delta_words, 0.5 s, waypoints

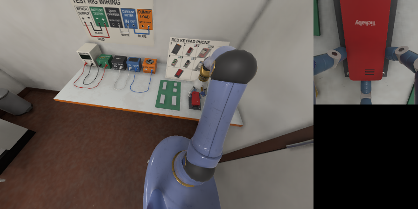R 283 583 493, 0 100 1, -77 0 63, 58, tips 0 -38 146, 33 19 146, -31 18 146. Base. Camera 618, 0 82 57, 100 0 0

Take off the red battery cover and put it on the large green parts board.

R up 1 close 20t500520493i474485489m524486489 B500500500
